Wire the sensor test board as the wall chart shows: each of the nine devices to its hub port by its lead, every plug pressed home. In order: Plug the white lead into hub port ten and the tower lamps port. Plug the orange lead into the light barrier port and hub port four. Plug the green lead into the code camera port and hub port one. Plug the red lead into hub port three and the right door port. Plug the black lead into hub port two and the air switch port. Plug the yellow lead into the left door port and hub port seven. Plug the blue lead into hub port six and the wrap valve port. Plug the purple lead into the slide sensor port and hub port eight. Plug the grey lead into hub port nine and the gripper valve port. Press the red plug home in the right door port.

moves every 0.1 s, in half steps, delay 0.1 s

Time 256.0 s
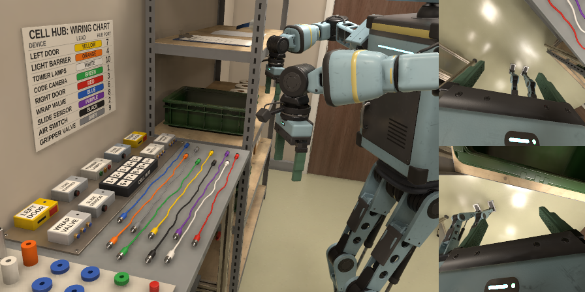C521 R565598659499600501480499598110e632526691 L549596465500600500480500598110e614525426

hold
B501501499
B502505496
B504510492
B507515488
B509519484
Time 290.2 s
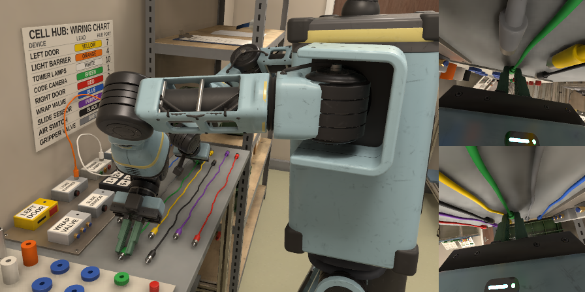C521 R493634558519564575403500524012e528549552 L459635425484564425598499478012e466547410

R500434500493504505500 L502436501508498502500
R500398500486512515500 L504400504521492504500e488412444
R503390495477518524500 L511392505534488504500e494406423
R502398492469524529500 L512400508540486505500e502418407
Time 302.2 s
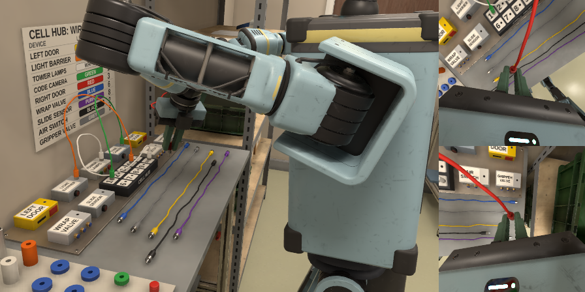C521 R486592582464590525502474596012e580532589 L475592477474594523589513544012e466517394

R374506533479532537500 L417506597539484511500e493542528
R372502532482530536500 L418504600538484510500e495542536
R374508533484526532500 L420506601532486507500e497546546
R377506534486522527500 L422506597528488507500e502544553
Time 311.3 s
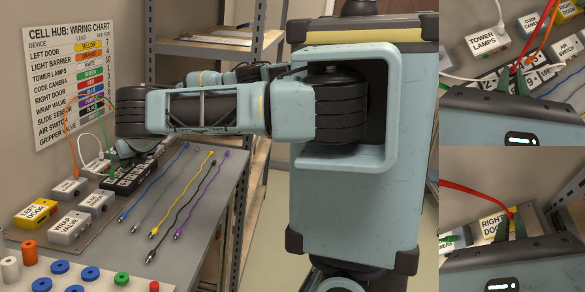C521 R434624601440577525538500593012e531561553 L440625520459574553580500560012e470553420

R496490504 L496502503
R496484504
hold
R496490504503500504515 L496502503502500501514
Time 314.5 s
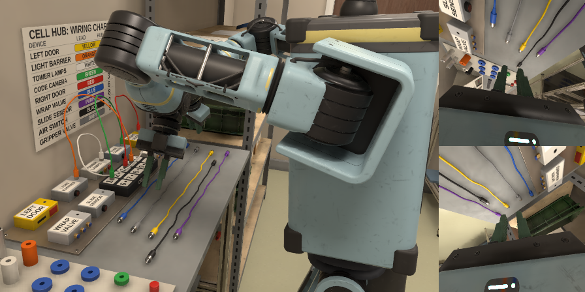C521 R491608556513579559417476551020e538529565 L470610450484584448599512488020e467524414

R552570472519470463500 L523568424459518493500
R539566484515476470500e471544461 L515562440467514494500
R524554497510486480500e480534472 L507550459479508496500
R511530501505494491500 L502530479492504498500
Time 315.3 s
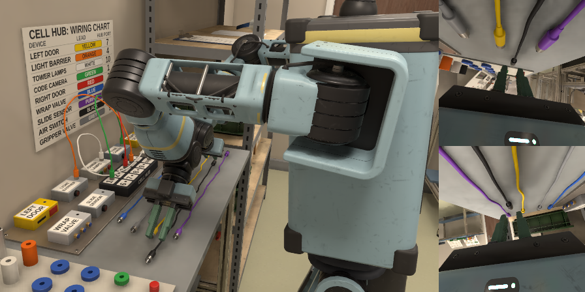C521 R504626550520563575404499527020e529542555 L475628431479564426596500472020e468539419

hold
L501500498
L504498497
hold
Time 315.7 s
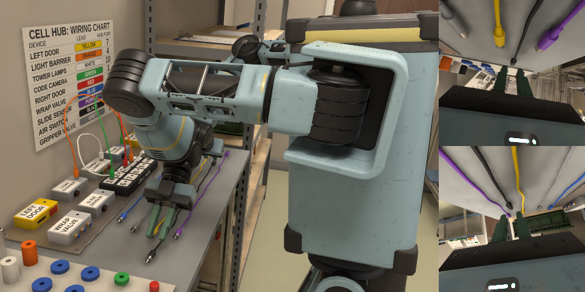C521 R503627550520564575404499527020e529542555 L475628431479564426596499472020e468539419

hold
hold
R508514515498496499500 L499512484
R514528530496492498500 L496522469
R512532533 L495528466500498500500
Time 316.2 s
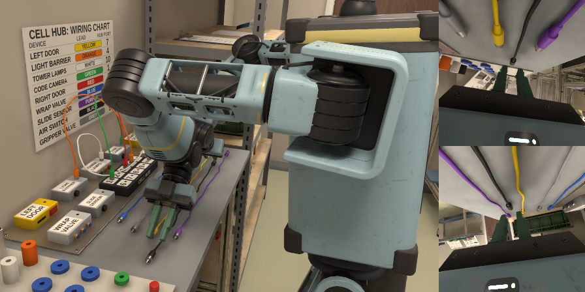C521 R504628551519564575403499526020e529542556 L475629429479564426596500472020e467539418

R505526525 L494526472e495528470
R503522517500498500500 L496522482e498530477
R501516507 L497514492e500518491
R501508503 L498508499
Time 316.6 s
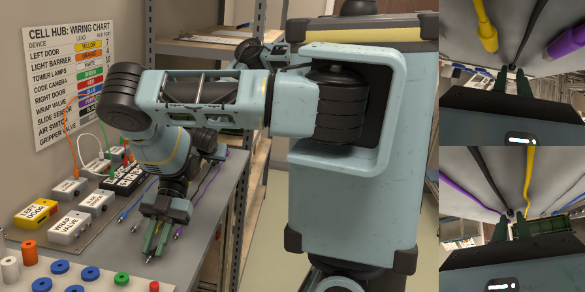C521 R506634557517565574403500523020e532545558 L474634424480564426596499473020e466544413

R502506501 L500506500
hold
L500504500500500500500
R500502500500500500480 L500504500500500500480
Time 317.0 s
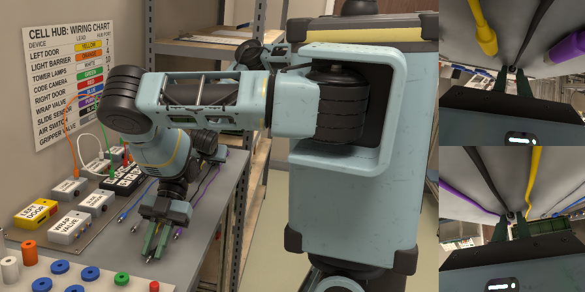C521 R506635557517564575403500523020e532545558 L474635423480564426596500473020e466545413

hold
hold
hold
hold
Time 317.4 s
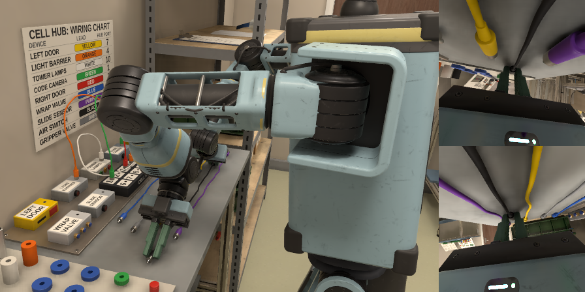C521 R506635557517564575403500523012e532546558 L474635423480563425596499473012e466545413

hold
R500470500497500501500 L502472501502500501500
R501436503494500504500 L504436502506496501500
R500404500482504509500 L503404504520488505500
R503396495471508512500e556414557 L506396505530480511500
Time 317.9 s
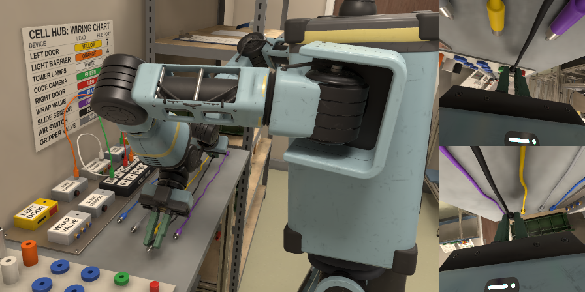C521 R506625557515568572403498523012e534540561 L474625424480566428597501475012e465540410

R500402491463510515500e569422559 L507402508538476513500
R500414491461512516500e577440557 L506414510543476513500
R497430492459512515500 L504432513545474514500
R492442494459512515500 L501444521544474515500
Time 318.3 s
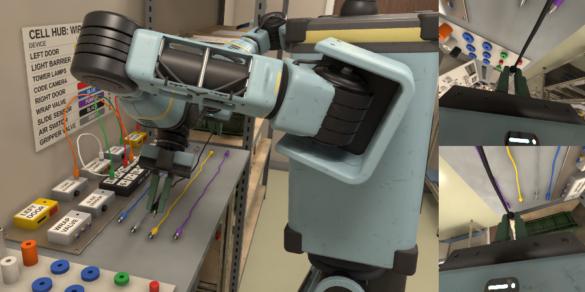C521 R506605555510586550405493531012e548524574 L476605426484584448599516495012e464523392

R485456499459512511500 L491456531542474514500e513470439
R475462505458512508500 L483462543543476513500e512478450
R468472511457514505500 L476472553543476513500e509492460
R461476516457516505500 L467478562544476515500e506500470
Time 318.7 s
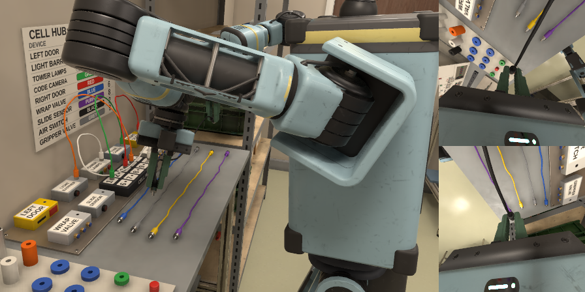C521 R502595556506598520409497541012e562522582 L474596433483595475595523520012e467516378

R454482519457516505500 L459484571546474516500e504504484
R449490521457516505500 L458492579546474515500
R444496523459518506500 L452496590546476515500
R440502526461520507500 L445502595544476515500
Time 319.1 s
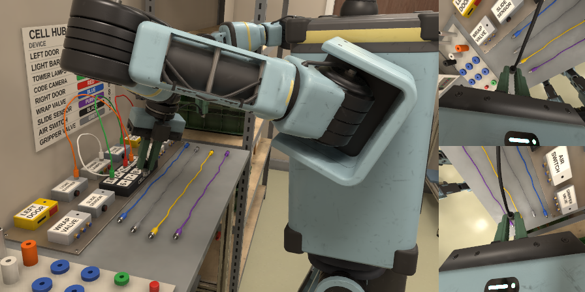C521 R492592560502599487415508551012e565525584 L465593450474597504586521546012e468517374

R434504529461520510500 L442504601544476515500
R427504530462520512500e465532485 L439504608546476516500e486532545
R427504526466520514500e459532479 L438504614542478514500e487532556
R427504521470518516500e456534476 L439504617538480513500e488538568
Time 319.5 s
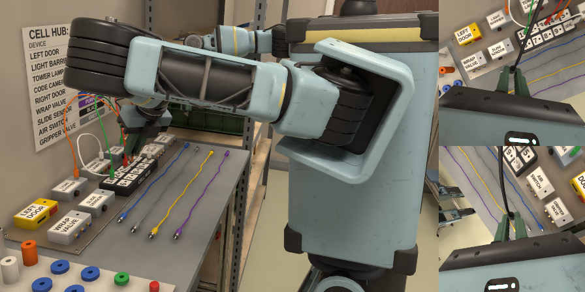C521 R478592567491591460422518560012e560533582 L453593472462588528574511566012e465523381

R427506515476514517500e455534473 L443506617532482512500e490540578
R428512509482512518500e455534470 L449512615524488510500e496538588
R431528508495506524500e464534473 L454528609514494507500e502538593
R437550509503502530500e477540479 L459550598e510544595
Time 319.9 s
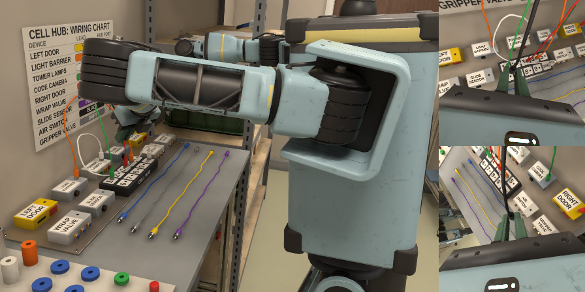C521 R462594570475581448425518564012e550540576 L441595498452578541565500576012e464531398

R458584503505502530500e495554488 L475584563e512558573
R478604500505502525500e505562494 L488604532e513568545
R492594498504500513500 L497596510e511560523
R499572497 L504576502
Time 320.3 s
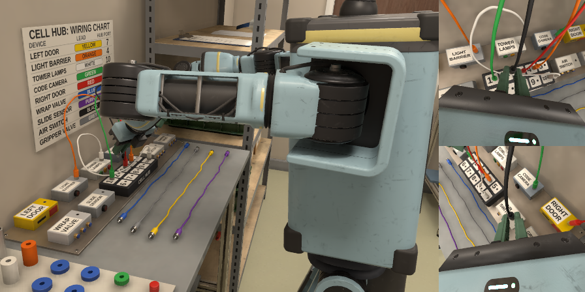C521 R454612571459577451424501565012e547551572 L437613510452577542565500576012e466542413

R499536497502500501500 L503540499
R502514501
hold
hold
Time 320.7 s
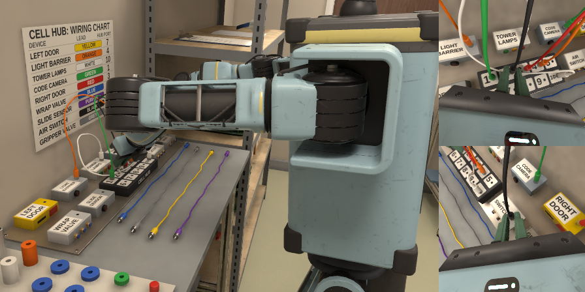C521 R454619571458577451424500565012e545556570 L437620510451577542565500576012e467548415

hold
hold
hold
L507504495
L513508488
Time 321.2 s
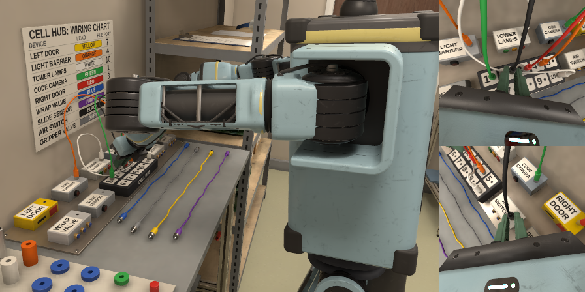C521 R454619571459577451424500565012e545556570 L437620510451577542565500576012e467548415

L512512490
L504512496
L496510503
L488504510
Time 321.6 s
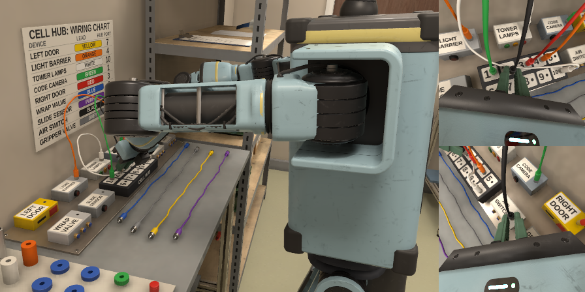C521 R454619571459577451424500565012e545556570 L439622508451577542565500576012e467550414

L485500512
L484500514
L484500514
L482500513
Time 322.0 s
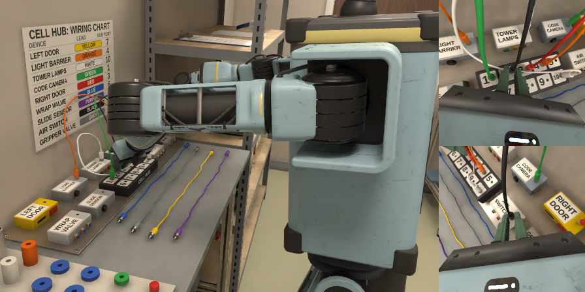C521 R454619571459577451424500565012e545556570 L436623510451577542565500576012e468551416

L488500510
hold
L504494497
L509490491e495486493
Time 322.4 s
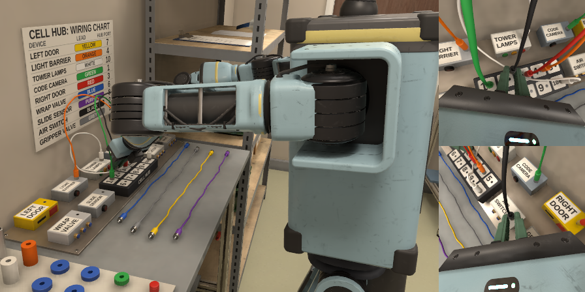C521 R454619571459577451424500565012e545556570 L434623512451577541565500576012e469551418

L513488487
L518488487
L513492491
hold
